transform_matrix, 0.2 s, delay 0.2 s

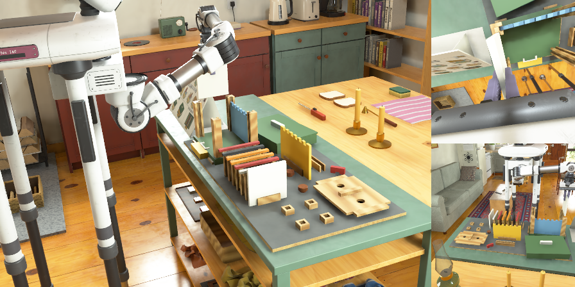R 584 447 304, 0 0 -100, 13 -99 0, 9. Base. Camera 236 -1453 807, 16 91 -39, 98 -21 -7
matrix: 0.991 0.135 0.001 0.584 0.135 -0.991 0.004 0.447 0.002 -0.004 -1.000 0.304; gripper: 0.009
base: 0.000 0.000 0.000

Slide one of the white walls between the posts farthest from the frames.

matrix: 0.991 0.135 0.001 0.584 0.135 -0.991 0.004 0.447 0.002 -0.004 -1.000 0.296; gripper: 0.000
